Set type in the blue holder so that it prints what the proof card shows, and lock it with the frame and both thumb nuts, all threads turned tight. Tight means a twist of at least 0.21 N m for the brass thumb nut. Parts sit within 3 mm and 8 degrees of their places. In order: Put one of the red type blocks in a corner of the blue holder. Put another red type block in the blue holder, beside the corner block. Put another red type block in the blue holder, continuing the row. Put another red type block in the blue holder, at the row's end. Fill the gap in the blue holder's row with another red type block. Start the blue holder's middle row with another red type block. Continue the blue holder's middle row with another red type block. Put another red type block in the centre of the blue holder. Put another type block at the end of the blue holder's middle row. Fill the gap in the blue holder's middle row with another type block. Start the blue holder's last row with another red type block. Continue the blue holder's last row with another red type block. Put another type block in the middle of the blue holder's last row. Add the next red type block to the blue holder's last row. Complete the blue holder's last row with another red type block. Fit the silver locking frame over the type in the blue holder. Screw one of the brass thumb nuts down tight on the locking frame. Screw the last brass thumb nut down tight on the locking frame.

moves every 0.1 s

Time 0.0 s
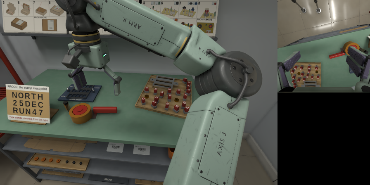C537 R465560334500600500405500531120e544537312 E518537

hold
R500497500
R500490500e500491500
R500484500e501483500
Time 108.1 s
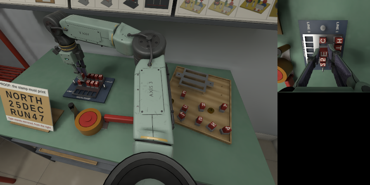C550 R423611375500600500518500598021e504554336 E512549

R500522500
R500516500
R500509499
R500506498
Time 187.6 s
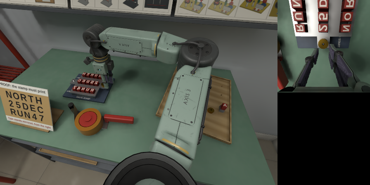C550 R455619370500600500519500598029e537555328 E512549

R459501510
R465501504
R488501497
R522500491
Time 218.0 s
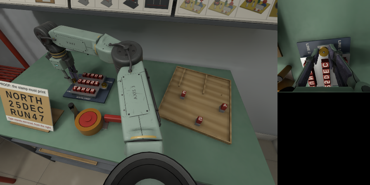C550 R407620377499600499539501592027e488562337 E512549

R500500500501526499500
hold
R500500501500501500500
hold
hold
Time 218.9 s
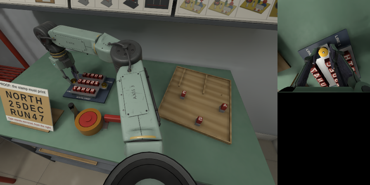C550 R407620378500600500559500581032e488561337 E512549

R500500499500487500500
R500500500500463500500
R500500500500446500500
R500500500500440500500
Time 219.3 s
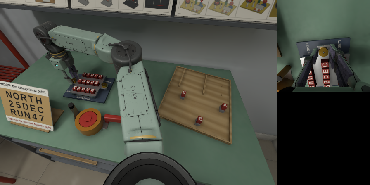C550 R407620377500600500518500598032e488562337 E512549

R500500500500438500500
R500500500500438500500
R500500500500452500500
R500500500500476500500
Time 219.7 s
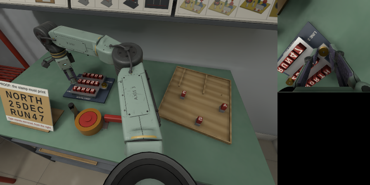C550 R407620377500600500439500579032e488564337 E512549

R500500500500493500500
hold
hold
R500500500500501500486
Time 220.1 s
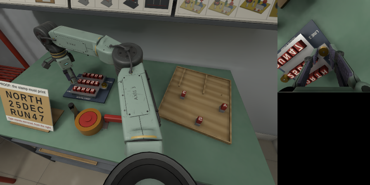C550 R407620377500600500434500575032e488564337 E512549

hold
hold
hold
hold
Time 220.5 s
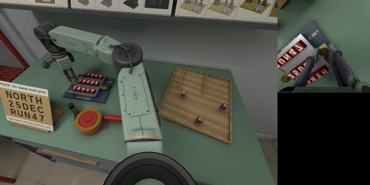C550 R408620377500600500435500576026e488564337 E512549

hold
R500500500500513500500
R500500500500537500500
R500500500500555500500
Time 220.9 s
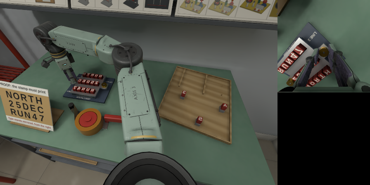C550 R407620377500600500453500588027e488564337 E512549

R501500501500562500500
R500500500500548500500
R500500500500525499500
hold
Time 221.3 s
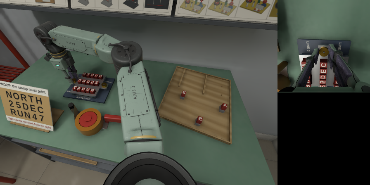C550 R407620377500600499517501599026e488562337 E512549

hold
hold
R500500501500513500500
R500500501500525500500
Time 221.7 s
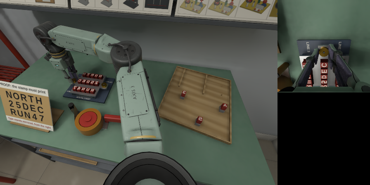C550 R407620377500600499520500598026e488562337 E512549

R500500500501531500500
R500500500501530500500
R500500500500520500500
hold
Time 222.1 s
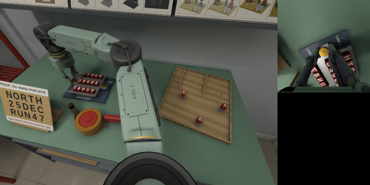C550 R407620377500600500559500581026e488561337 E512549

hold
R500500501500506500500
R500500501500511500500
R500500500501509500500
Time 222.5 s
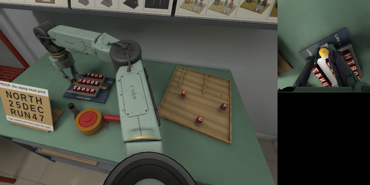C550 R407620377500600499565500576026e488561337 E512549

hold
R500500500500501500500
hold
hold
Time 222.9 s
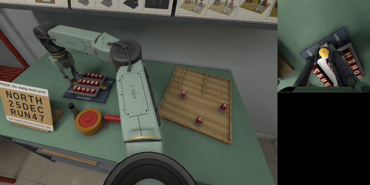C550 R407620377500600500567500574026e488561337 E512549

R500500500500500500510
R500500500500500500506
hold
hold
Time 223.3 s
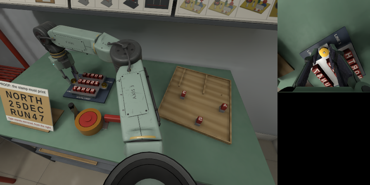C550 R407620377500600500567500574032e488561337 E512549

R501500500500496500500
R501500500500476500500
R500500500500453500500
R500500500500442500500
